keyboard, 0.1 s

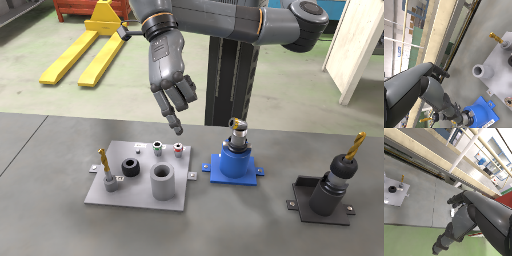R -332 176 710, 0 100 0, -50 0 -87, 96, tips 17 -13 122, 29 106 124, 6 107 125, -18 107 121. L -6 307 418, 50 86 -3, 11 -3 99, 66, tips 17 10 123, 28 -100 126, 6 -44 75, -13 -40 67. Base. Camera 519, 1 65 76, 100 -2 0

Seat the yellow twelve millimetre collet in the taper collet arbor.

L> d12 f1 w2 q3 l2 x16 thumb 0 -4 1 index 0 2 1
